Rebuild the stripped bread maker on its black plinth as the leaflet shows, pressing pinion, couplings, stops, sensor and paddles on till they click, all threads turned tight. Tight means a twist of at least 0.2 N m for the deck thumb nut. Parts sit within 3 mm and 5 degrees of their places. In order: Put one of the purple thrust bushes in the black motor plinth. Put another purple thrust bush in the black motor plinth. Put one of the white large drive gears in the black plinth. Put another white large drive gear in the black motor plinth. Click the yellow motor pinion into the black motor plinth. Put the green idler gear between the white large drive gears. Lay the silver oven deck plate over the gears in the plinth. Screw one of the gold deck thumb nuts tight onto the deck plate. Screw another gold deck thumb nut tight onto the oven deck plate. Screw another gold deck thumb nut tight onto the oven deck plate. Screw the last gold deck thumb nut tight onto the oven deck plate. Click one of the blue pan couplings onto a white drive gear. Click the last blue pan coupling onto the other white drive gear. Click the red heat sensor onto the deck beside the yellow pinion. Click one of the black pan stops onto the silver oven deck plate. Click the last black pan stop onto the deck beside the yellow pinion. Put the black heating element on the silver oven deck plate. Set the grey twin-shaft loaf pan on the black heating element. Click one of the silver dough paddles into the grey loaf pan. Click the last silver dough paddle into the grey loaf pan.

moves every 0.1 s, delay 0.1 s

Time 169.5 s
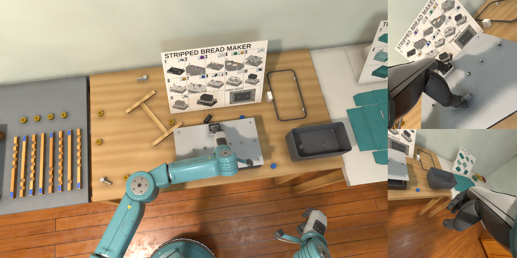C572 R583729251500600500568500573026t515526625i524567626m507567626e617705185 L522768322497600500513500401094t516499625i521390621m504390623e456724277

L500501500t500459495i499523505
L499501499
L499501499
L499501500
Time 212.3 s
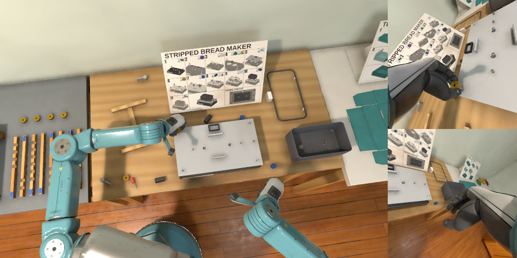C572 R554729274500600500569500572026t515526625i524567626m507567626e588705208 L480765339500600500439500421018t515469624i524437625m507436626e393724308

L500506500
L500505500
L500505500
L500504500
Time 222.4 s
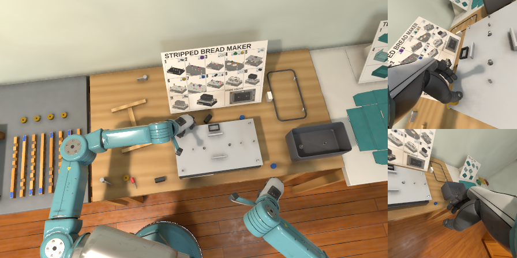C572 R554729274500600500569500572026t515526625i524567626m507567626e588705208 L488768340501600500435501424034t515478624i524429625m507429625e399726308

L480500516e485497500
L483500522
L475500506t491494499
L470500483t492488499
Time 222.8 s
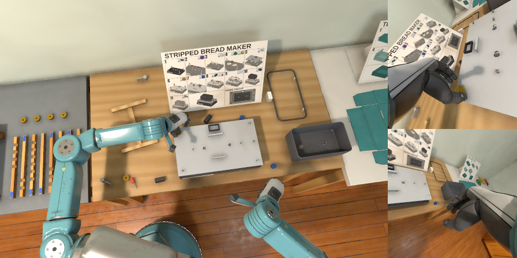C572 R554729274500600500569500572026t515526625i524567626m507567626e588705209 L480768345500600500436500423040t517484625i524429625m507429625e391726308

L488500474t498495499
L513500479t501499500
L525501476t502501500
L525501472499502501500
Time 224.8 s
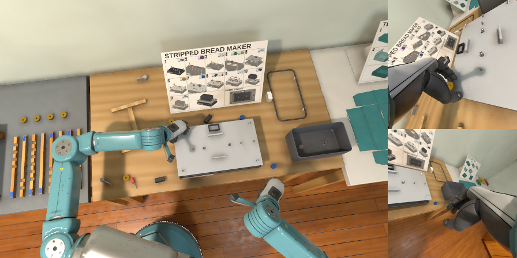C572 R555729274500600500569500572026t515526625i524567626m507567626e588704208 L481768338500600500435500424034t515478624i524429625m507429625e392726308

L501500501m500499500
hold
hold
hold
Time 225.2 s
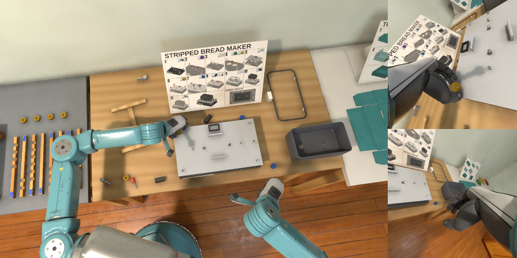C572 R554729274500600500569500572026t515526625i524567626m507567626e588704208 L481768339500600500435500424034t515478624i524429625m506429625e392726308

hold
L500500500500501500500
L500500500500506500500
L499500500500511500500
L499501500500513501500
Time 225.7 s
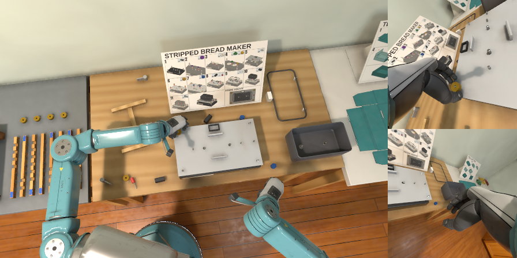C572 R554729274500600500569500572026t515526625i524567626m507567626e588704208 L481768339500600500430500428034t515478624i524429625m506429625e391726308

L499501500500513501500
L500501500500508500500
L500501501
hold
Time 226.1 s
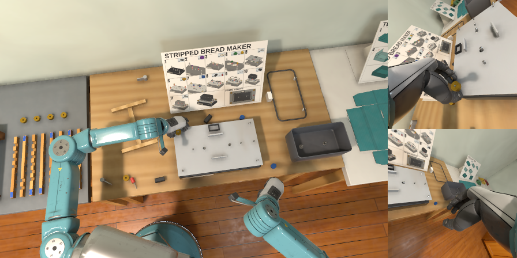C572 R554729274500600500569500572026t515526625i524567626m507567626e588704208 L481769339500600500421500439034t515478624i524429625m506429625e390727308

L500501500
L500502500
hold
L500502500
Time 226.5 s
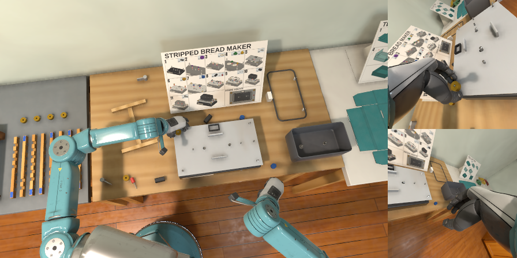C572 R554729274500600500569500572026t515526625i524567626m507567626e588704208 L481769339500600500421500439034t515478624i524429625m506429625e390727308

hold
L500500500
hold
Li500499501
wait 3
Li500501500
L499500500t500496501i500506500m500504501
hold
Lt500496500i500507499m500505500
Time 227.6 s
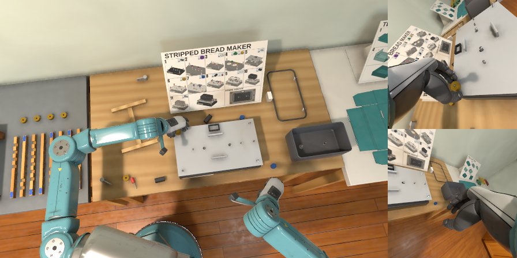C572 R554729274500600500569500572026t515526625i524567626m507567626e588704208 L480769339500600500421500439030t515476624i524432626m506431626e390727308

L500500500i500507500m500506500
Lt500499500i500506500m500506500
L500500500499502500500i499500500m500505500
L500500500499508500500i499499499
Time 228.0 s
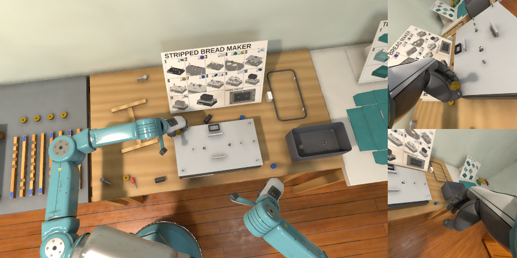C572 R555729274500600500569500572026t515526625i524567626m507567626e588704208 L481769339500600500421500439022t515474625i524438626m506437626e390727308

L500500500500515500500t501488497i499508497m500506497
L500500500500519500500t502477493i498515496m499511495
L499500499500519500500t502474491i498516495m499512494
L500499499500519500500t501480493i498513496m500510495
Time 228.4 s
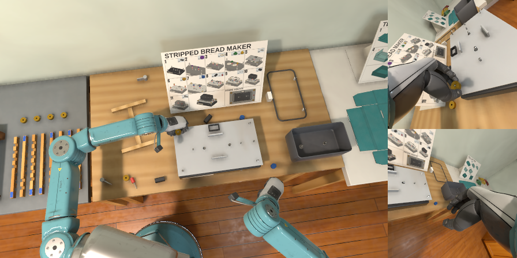C572 R554729274500600500569500572026t515526625i524567626m507567626e588704208 L480769339500600500409499457017t517471624i524439626m506439625e390729308

L500500500500519500500t500480493i498514495
L500500499500520500500t499477492i497515495m500511495
L500500499500520500500t497474490i497517494m499512495
L500500499500520500500t497472489
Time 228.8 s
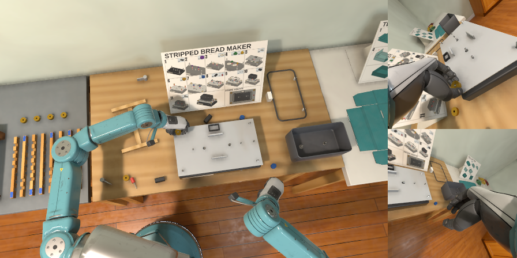C572 R555729274500600500569500572026t515526625i524567626m507567626e588704208 L481769339500600500401500484016t520471624i524438626m506440624e393731308

L499500499500520500500t496472489i496518493
L500500498500520501500m500510495
L500500498500520501500
L499500498500520501500i497520492m500508496
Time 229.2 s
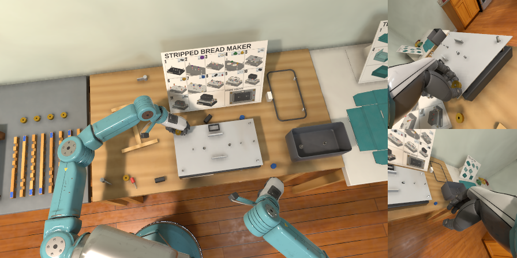C572 R555729274500600500569500572026t515526625i524567626m507567626e588704208 L481769339500600500401500512015t518470624i523437626m505443624e398732308

L499500498500520500500
L499500498500520501500t496474489i498522491
L499500498500519501500
L500500498500513501500
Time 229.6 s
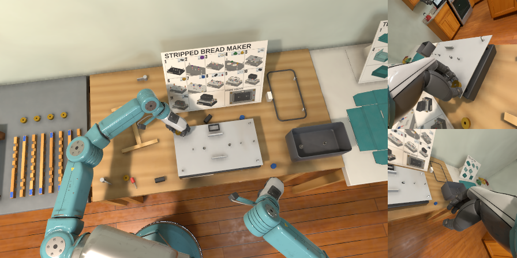C572 R554729274500600500569500572026t515526625i524567626m507567626e588704208 L481769339500600500408500539013t520469623i524437626m505443624e407731307

Lt493475490i496520492
hold
Lt491475489m501506497
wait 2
L499500498501507500500t490475489
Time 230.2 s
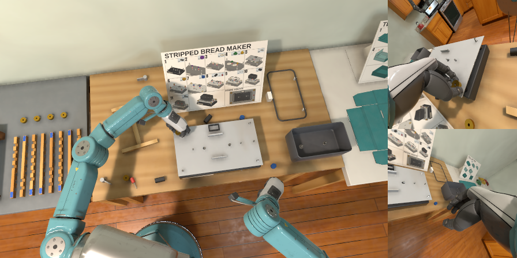C572 R555729274500600500569500572026t515526625i524567626m507567626e588704208 L481769339500600500411500545013t521469623i524438626m505444623e408730307

L499500498501513500500
L499500498500516501500t489475490i496521492m501505498
L499500498500515502500
L499500497500510501500t488475489
